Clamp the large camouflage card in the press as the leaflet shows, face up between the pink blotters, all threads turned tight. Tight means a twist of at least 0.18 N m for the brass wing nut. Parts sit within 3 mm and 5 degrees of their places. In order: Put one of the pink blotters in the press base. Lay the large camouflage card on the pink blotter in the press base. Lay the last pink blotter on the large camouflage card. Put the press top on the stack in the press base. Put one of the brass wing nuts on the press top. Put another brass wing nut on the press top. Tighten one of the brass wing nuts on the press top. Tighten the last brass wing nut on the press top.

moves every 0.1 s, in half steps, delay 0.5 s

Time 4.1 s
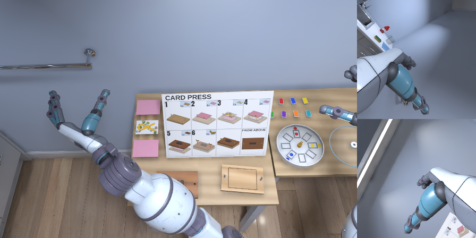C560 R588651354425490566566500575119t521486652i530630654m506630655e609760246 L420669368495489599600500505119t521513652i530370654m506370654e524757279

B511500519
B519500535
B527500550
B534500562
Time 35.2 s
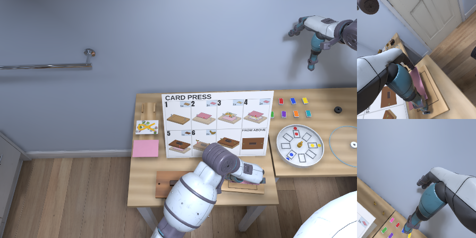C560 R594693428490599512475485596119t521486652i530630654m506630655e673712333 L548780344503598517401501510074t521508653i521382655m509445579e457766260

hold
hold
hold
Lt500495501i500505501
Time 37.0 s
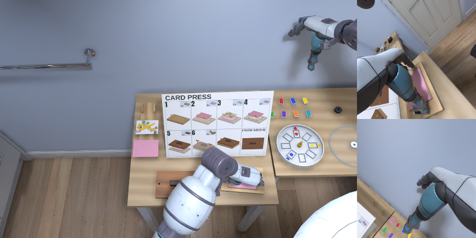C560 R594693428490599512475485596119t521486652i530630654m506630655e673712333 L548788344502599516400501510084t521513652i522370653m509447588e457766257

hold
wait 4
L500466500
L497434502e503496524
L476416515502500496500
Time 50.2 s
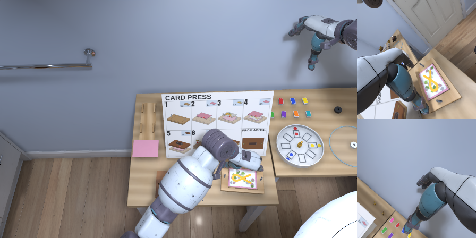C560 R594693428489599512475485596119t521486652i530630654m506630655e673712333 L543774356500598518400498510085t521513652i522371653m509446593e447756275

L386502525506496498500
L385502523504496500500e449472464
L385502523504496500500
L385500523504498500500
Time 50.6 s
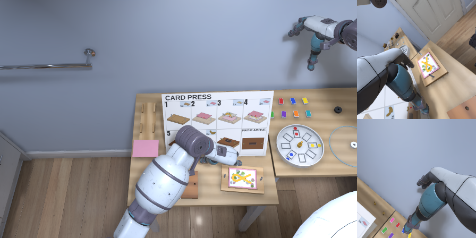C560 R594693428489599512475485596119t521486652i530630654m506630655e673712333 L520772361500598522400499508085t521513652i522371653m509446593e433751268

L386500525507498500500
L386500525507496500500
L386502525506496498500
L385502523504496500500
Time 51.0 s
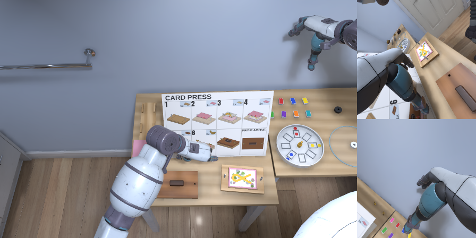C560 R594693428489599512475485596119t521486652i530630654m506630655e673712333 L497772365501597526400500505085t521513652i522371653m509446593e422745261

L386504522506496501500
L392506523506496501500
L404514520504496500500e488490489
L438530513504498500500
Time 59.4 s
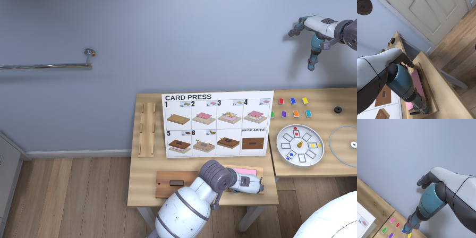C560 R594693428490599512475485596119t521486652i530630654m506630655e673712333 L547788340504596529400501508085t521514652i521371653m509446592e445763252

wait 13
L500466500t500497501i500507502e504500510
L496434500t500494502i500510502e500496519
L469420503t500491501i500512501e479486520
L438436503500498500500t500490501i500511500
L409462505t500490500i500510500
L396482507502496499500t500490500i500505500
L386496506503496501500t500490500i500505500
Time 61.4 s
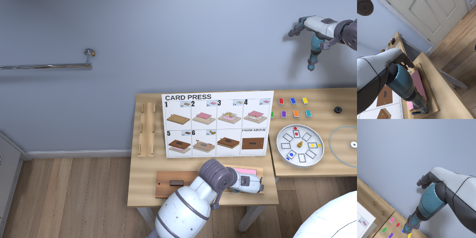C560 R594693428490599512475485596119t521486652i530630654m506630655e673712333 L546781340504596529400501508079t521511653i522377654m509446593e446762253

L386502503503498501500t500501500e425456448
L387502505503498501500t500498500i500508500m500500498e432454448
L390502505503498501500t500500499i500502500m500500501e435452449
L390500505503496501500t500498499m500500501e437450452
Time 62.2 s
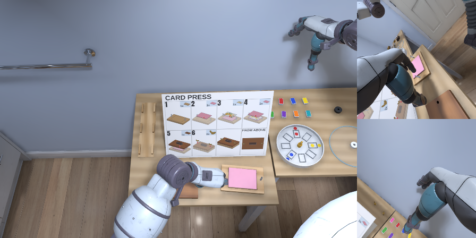C560 R594693428489599512475485596119t521486652i530630654m506630655e673712333 L508772342503595532400502505052t522494654i522396655m509446592e419747241

L465534501
L489526502
L497510502501498502500
hold
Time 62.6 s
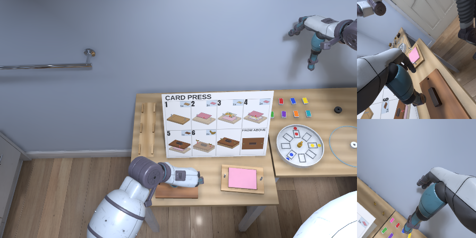C560 R594693428489599512475485596119t521486652i530630654m506630655e673712333 L487773343503594534400502503050t522491653i522395655m509446593e409737232

hold
hold
L497526502t500498500i500502500
L495548503t500494500i500505500m500500498
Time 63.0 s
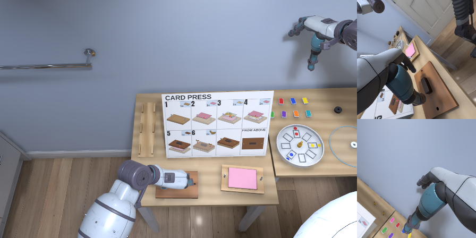C560 R594693428490599512475485596119t521486652i530630654m506630655e673712333 L482778344503594534400502503050t522491653i522395655m509446593e408736229

L496556500t500498500i500501500m500500499
L497542499m500500501
L500524500m500500501
hold
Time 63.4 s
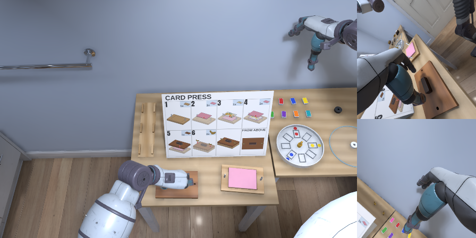C560 R594693428490599512475485596119t521486652i530630654m506630655e673712333 L482779344502594534400501502050t522490653i522395655m509446593e408736229

hold
hold
Lt500496500i500504500
Lt500494500i500505500
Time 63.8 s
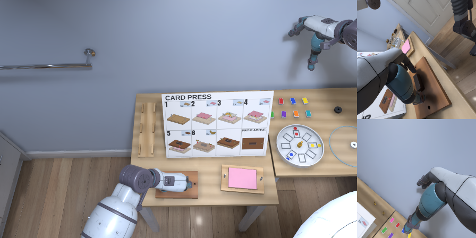C560 R594693428490599512475485596119t521486652i530630654m506630655e673712333 L481788344502594534400502502046t522488653i522396655m509446593e410738228

Li500505500
Lt500496500i500505500
Lt500496500i500505500
Li500505500
Lt500496500i500505500
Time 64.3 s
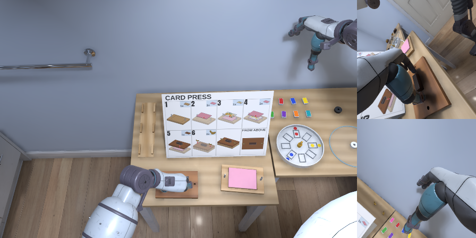C560 R594693428490599512475485596119t521486652i530630654m506630655e673712333 L481788344502594534400501502042t522485653i522399655m509446593e410738228

Lt500496500i500499500
Lt499500500i500501500
Lt500492499i501510499m500500498
Lt501484498i502519497m500501496
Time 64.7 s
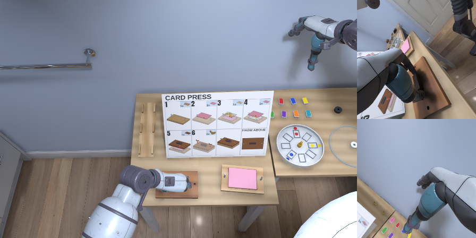C560 R594693428490599512475485596119t521486652i530630654m506630655e673712333 L481788344502594534400501502034t522480653i522405655m509446593e410738228

Lt502477496i503524495
L500488500m500500496
L500466500t502475495i504524495m500500496e495496503
L508440502m500500496
L524422501i503524495m500500496
L552426503500502500500
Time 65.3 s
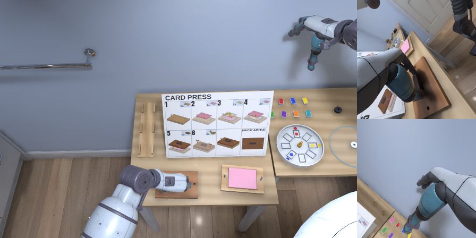C560 R594693428490599512475485596119t521486652i530630654m506630655e673712333 L481788344502594534400501502031t521478653i522407655m509446590e410738228

L580450504500504500500m500500496
L602478504499504498500
L608490506500504500500m500499497e556552552
L608496506500504500500e562554550
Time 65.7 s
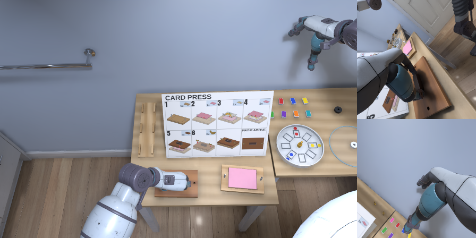C560 R594693428490599512475486596119t521486652i530630654m506630655e673712333 L482780344502594534400501502030t522478653i523408655m509446585e408737230

L609496505
L608496506501504497500m500499499
L608496506
L606498504500504500500e574540550
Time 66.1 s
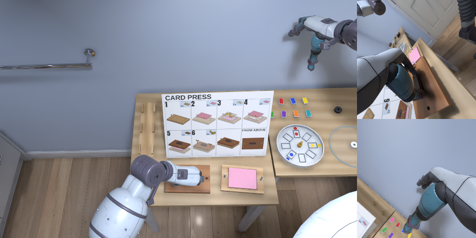C560 R594693428490599512475486596119t521486652i530630654m506630655e673712333 L498772345503594534400501504030t522478653i522408654m509446581e415744240

L606498504500504500500e579540550
L602496504
L594498502501504497500
L576500504502504499500
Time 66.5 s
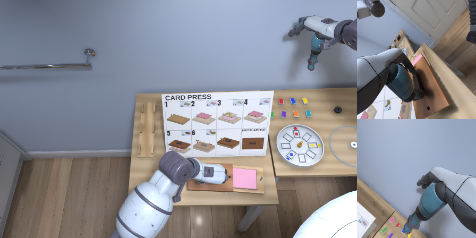C560 R594693428490599512475486596119t521486652i530630654m506630655e673712333 L520771346504594534400502507031t522478653i522408654m509445579e428753251

L553506502
L531508500
L513504499
hold
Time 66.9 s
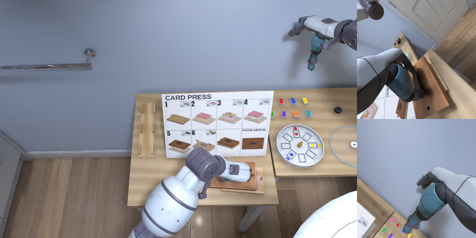C560 R594694428490599512475486596119t521486652i530630654m506630655e673712333 L541771347504594533400501508031t522478653i522408654m509444579e443760260

hold
hold
L487502501
L478508502502500499500
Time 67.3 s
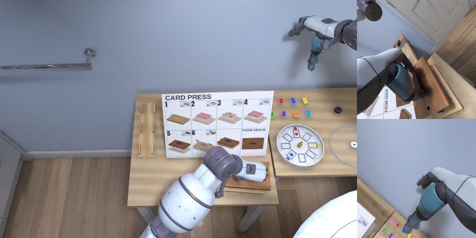C560 R594693428490599512475486596119t521486652i530630654m506630655e673712333 L551772348505594534400501510031t522478653i522408654m509444579e449762263

L478512502
L488514500
L496510500
hold
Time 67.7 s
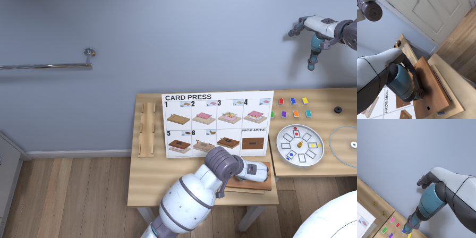C560 R594693428490599512475485596119t521486652i530630654m506630655e673712333 L551773348505594534401502510031t522478653i522408654m509444579e448761263

hold
hold
hold
L500500500e505504497
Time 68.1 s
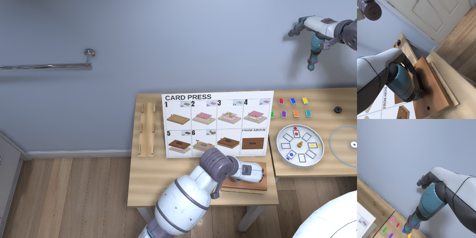C560 R594693428490599512475485596119t521486652i530630654m506630655e673712333 L547775348505594535401502510031t522478653i522408654m509444579e446761261

L500504500e506504494
L500510500
L500510500
L499510498
L499510498
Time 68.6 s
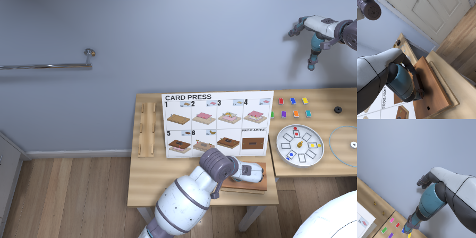C560 R594693428490599512475485596119t521486652i530630654m506630655e673712333 L548775348505594535401502510031t522478653i522408654m509444579e446761260

L500510500
L500510500
L500510500
L500510500
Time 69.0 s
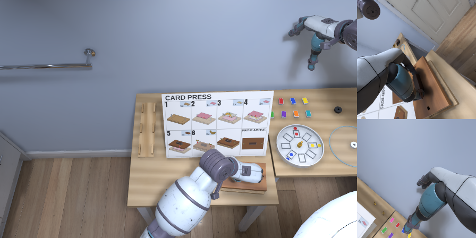C560 R594693428490599512475486596119t521486652i530630654m506630655e673712333 L548777348505594535401502510031t522478653i522408654m509444579e447762259

L500510500
L500510500
L499512498
L499510498
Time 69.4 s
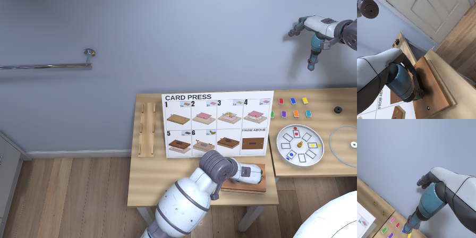C560 R594693428490599512475485596119t521486652i530630654m506630655e673712333 L547780348505594535401502510031t522478653i522408654m509444579e446762258

L500508500
L500498500
L500498500
hold
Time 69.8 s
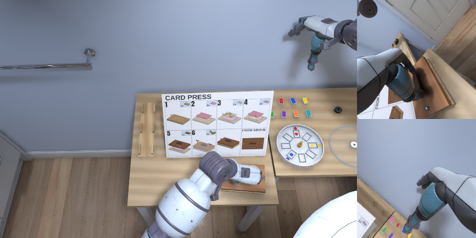C560 R594693428490599512475485596119t521486652i530630654m506630655e673712333 L547782348505594535401502510031t522478653i522408654m509444579e446762257

hold
hold
hold
L500500500t502482497i503518497
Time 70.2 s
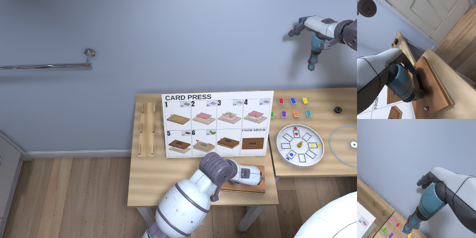C560 R594693428490599512475486596119t521486652i530630654m506630655e673712333 L547782348505594535401502510031t521477653i522407655m509444579e446762257

Lt501494499i501506499
Lt500501500i500499500
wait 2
Lt500501500i500499500
Lt500503500i500497500
Lt500507500i500493500m500501504
Lt500509500i500491500m500500507
Lm500500507
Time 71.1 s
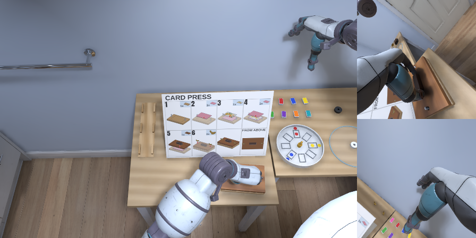C560 R594693428490599512475485596119t521486652i530630654m506630655e673712333 L547782348505594535401502510035t521480653i522405655m509444579e446762257

Lt500503500m500500507
Lm500501506
Lm500501505
Lm500500503
hold
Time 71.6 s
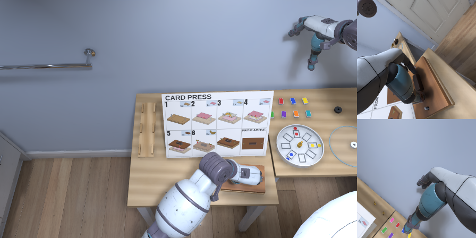C560 R594693428490599512475486596119t521486652i530630654m506630655e673712333 L547782348505594535401502510047t521488653i522396655m509445585e446762257

Lm500500501
hold
hold
Rm500499500
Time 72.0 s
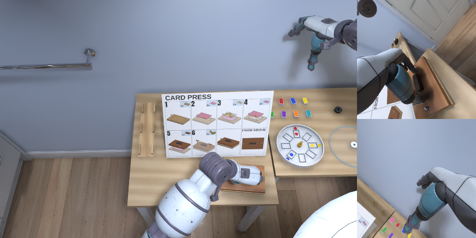C560 R594693428490599512475485596119t521486652i530630654m506630655e673712333 L547782348505594535401502510048t521489653i522395655m509446592e446762257

Ri497500500m500482500
Ri494500500m500450485
Ri493500499m502434457
Ri495500499m503449443
Rm503477457
Rm501494481
Rm500499494
hold
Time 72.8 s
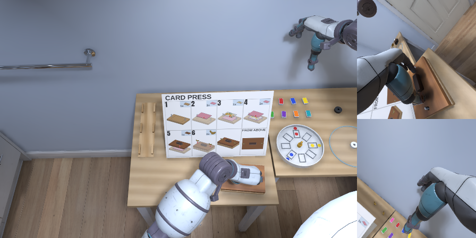C560 R594693428490599512475485596104t521486652i525629653m506591646e673712333 L547782348505594535401502510048t521489653i522395655m509446593e446762257

Rm500500499
hold
hold
hold
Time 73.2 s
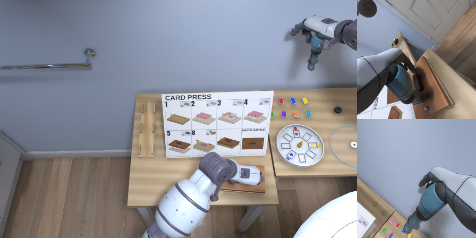C560 R594693428490599512475485596085t521486652i522629653m509555594e673712333 L547782348505594535401502510048t521489653i522395655m509446593e446762257

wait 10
R495532508499488498500t500503501i500490502 L493470500
R491566515497474495500t500506501i500487502 L481442496
R485598521497464492500t500509501i500486501 L452430492
R484604524497460492500t500510500i500489500 L428438486
R482610523498458494500t500510500i500489500 L405446484e428464476
R482608523501458494500t500510500i500489500 L399450483e426460469
R483610522502458496500t499510500i499489500 L398458481e424456463
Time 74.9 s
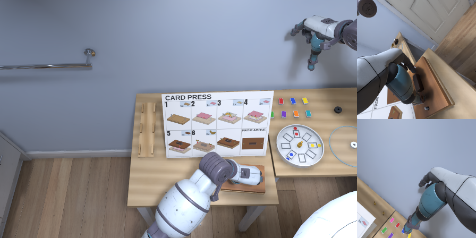C560 R593697429490599511470486594081t522488652i522623654m509555593e673714332 L546779348505594535401502510048t521489653i522395655m509446593e444761259

R484608524502458496500t500511500i500490500 L397460487e422450462
R486610523503458498500t500511500i500490500 L395468488e424446458
R483612522504456500500t500511500i501489500 L393474492e426444454
R485610521507456500500t500511500i500496500 L391478493e431442451
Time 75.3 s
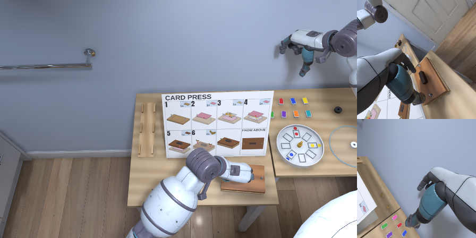C560 R590718434493599507444490582060t522501653i522607654m509555593e671719329 L532766345506593535401502510048t521489653i522395655m509446593e431754255

R483608522507460500500t500510500i500496500 L391480495e439442451
R475606520506468501500t500510500i500497500 L396486497
R465604520503478501500t500504499i501492499m500500499 L404488497
R457596518503488501500t500499500i500500501m500500501 L421492498
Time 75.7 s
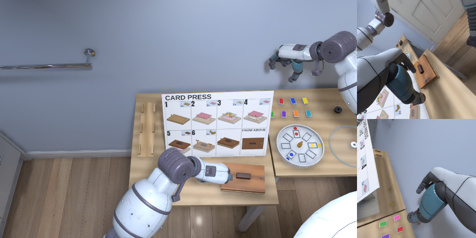C560 R587740438493600507422490562040t521514653i522594654m509555593e667724329 L511758342506593535401502510048t521489653i522395655m509446593e416743246

R454586517502494499500t500500501i500501500 L439492501
R459570514t500504500i500497500m500499500 L467496500
R469552510502500499500t501516497i502485496m500500496
R484530505t500502500i499500500m500500499 L500500500
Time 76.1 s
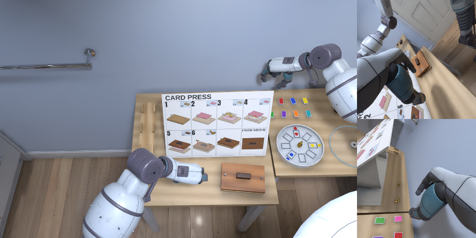C560 R583762443490599509409488540025t521526653i522588654m509555593e658729331 L490755341506593535401502510048t521489653i522395655m509446593e404732236

R494510502i499506501m500500501
hold
Rm500500501
hold
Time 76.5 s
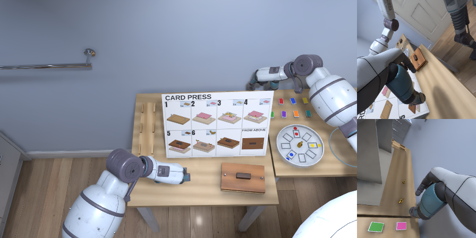C560 R574778446490599509408488536020t521529653i523585654m509554593e648734333 L479753341506594535401502510048t521489653i522395655m509446593e400727233

R499506487497500499500
R495514463491500501500
R495526447487500501500
R494536449488500503500
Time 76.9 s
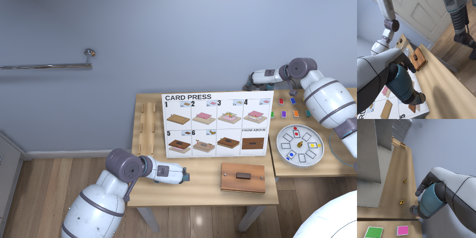C560 R572781446491599509408488536020t521530653i522587655m509554593e648734333 L479753341505594535401502510048t521489653i522395655m509446593e401727233

R496542464492500503500
R497540483
R500528496497500499500
R498514501
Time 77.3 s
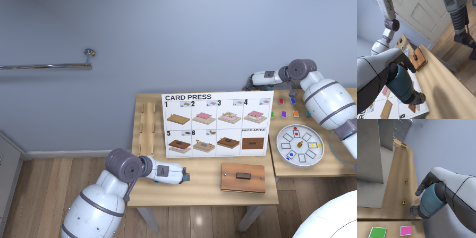C560 R572783442490599506408489537021t521529653i522587655m509554593e649736330 L479753341505594535401502510048t521489653i522395655m509446593e401727233

hold
hold
hold
hold
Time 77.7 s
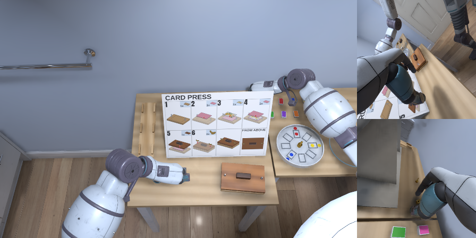C560 R571790435489599501408490537021t521529653i522587655m509554593e649739327 L480753341505594535401502510048t521489653i522395655m509446593e401727233

R500504500
R500506500
R500500500
Rt500499500
hold
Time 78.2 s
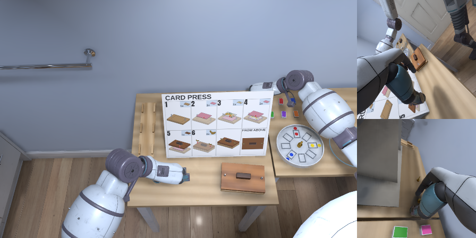C560 R571791436490599501408490537021t521529653i522587655m509554593e649739327 L479753341505594535401502510048t521489653i522395655m509446593e401727233

hold
hold
hold
R499500503498500494500
R499500506496500490500
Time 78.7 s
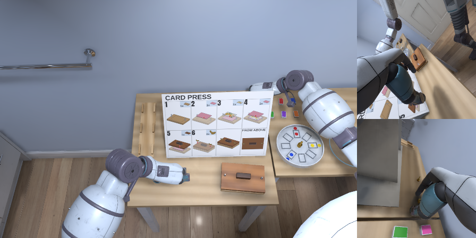C560 R571791436490599500408490537022t521529653i522587655m509554593e649739327 L479753341505594535401502510048t521489653i522395655m509446593e401727233

R499498510497500492500
R501500509498500497500
R502498511
R503498512
R503500512
R503502508
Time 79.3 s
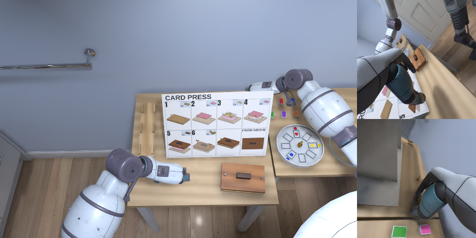C560 R571791436494600499407495537022t521529653i522587655m509554593e648737330 L479753341505594535401502510048t521489653i522395655m509446593e401727233

R500500504
hold
hold
hold
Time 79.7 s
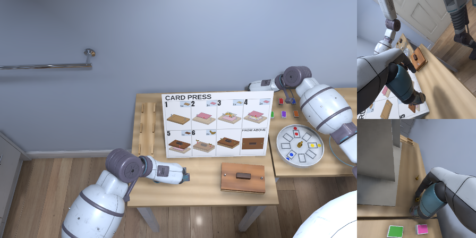C560 R572791438494600499407495537022t521529653i522587655m509554593e646736331 L479753341505594535401502510048t521489653i522395655m509446593e401727233

R501502502
R502502506
R503500508
R505498508
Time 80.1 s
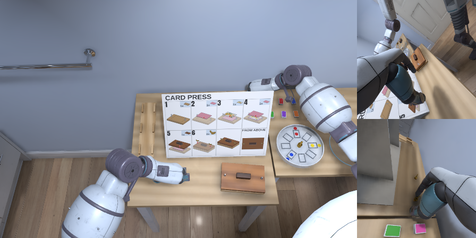C560 R572791439494600499407495537022t521529653i522587655m509554593e646736332 L479753341505594535401502510048t521489653i522395655m509446593e401727233

R507498507
R507500507
R506500506
R506500506
